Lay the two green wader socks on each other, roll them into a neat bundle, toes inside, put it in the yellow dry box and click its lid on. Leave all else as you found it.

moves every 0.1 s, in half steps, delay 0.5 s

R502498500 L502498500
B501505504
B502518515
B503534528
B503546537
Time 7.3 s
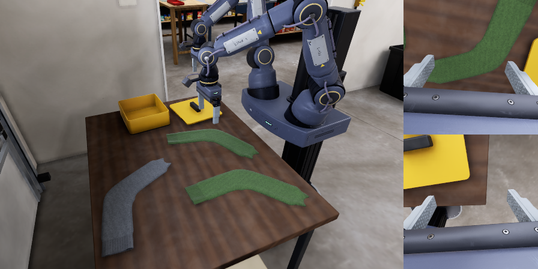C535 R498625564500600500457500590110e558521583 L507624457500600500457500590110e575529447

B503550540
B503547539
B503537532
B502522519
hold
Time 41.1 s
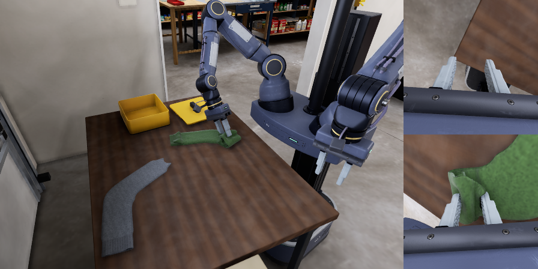C535 R526654465536585461442553562031e514549543 L582617367500600500429500571043e637522409

R524470478539500534520
R533478466542500538500
R538484460540500538521
R536490459534500533500
R532494468526500525500e507504416
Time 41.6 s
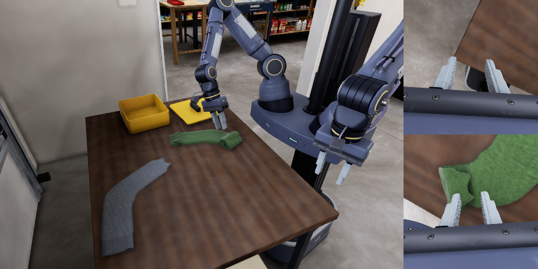C535 R521648470529591469438542566031e523539542 L582617367500600500429500571043e637522409

R521498483514500515500
hold
R502500501
R500500502500500498500
hold
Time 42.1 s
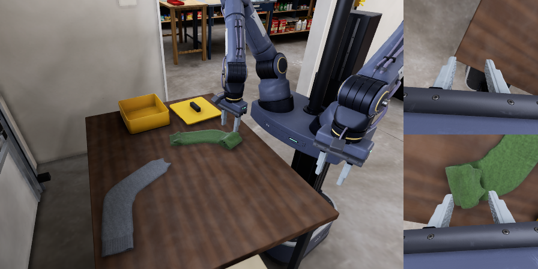C535 R529641461494600506432491573054e533530516 L582617367500600500429500571043e637522409

hold
R505520497500498500500
R508546492500496500500
R509562494500496500500
R505566497
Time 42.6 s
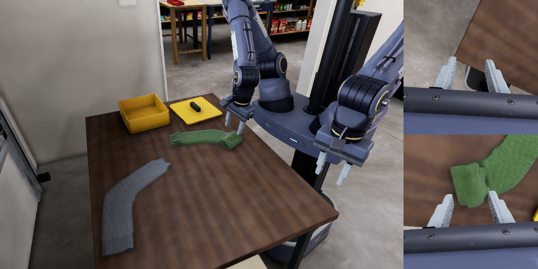C535 R532641459488598513433482572054e533531509 L582617367500600500429500571043e637522409

R502552500500498500500
R500534502
R500516502
hold
hold
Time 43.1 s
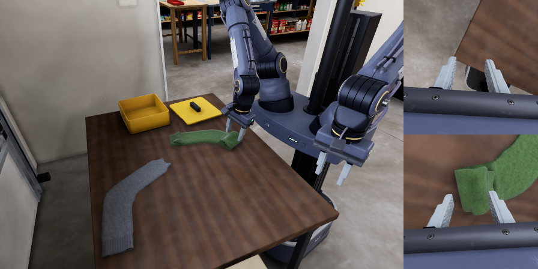C535 R533650457488598513431482571054e531535502 L582617367500600500429500571043e637522409

R500500502498500500485
hold
hold
hold
R500500502
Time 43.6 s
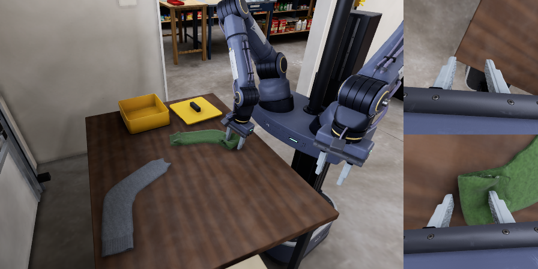C535 R533658457488598513431482570054e529539496 L582617367500600500429500571043e637522409

hold
hold
hold
hold
hold
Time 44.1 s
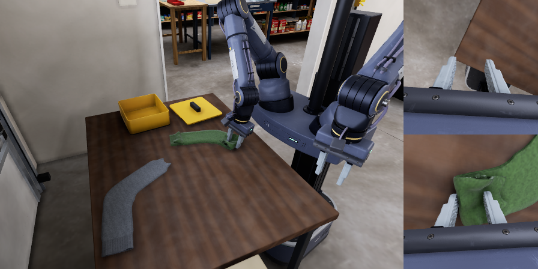C535 R533658457487598512431482570039e529539497 L582617367500600500429500571043e637522409

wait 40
R500500502500500500490
R496502507500500500490
R492502510500500500490
R489502515
R487504515500500498490
R487502515500500498490
R489502515500500500490
R493504512500500500491
R497504507500500500495
R499504504500500500495
R499504504500500500495
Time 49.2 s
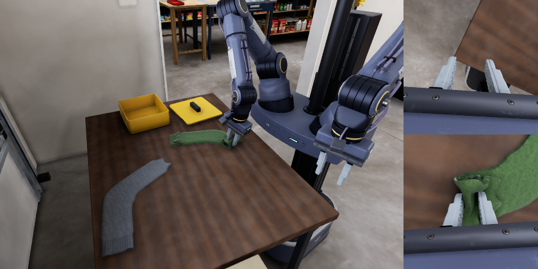C535 R531658460487598513431482570020e528538499 L582617367500600500429500571043e637522409

hold
hold
hold
hold
hold
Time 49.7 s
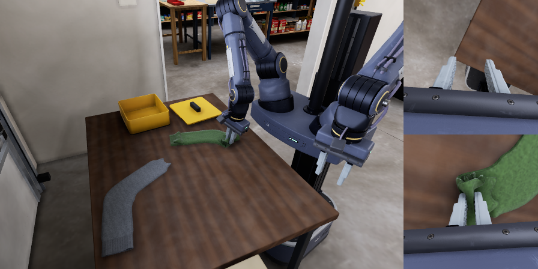C535 R529658461487598512431482570011e528538500 L582617367500600500429500571043e637522409

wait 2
R497492507494494493500
R494480508489486486500
R489470513485476479500
R483462514479468472500
R477462518477464464500
R472470521478460458500
R469484526479456455500e446562586
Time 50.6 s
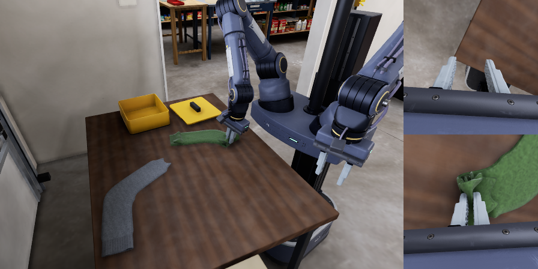C535 R529657461489599511429484569008e527537502 L582617367500600500429500571043e637522409

R466498528479454454500
R467512528484458457500
R472520523488466464500
R479522517494474473500
R487520513496482482523
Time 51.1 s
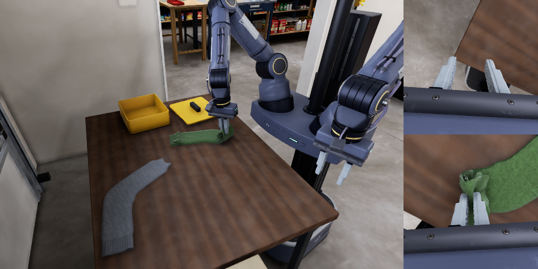C535 R523649465517598494413518545008e520540528 L582617367500600500429500571043e637522409

R496512507498490490500
hold
hold
hold
hold
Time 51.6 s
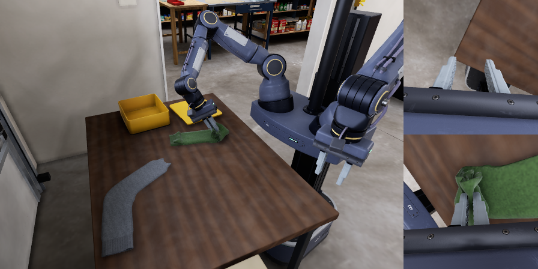C535 R515652471553584494416554511007e506560537 L582617367500600500429500571043e637522409

R498498500
R490494502500500502500
R480490503
R474480504502500508500
R472470502502500516500
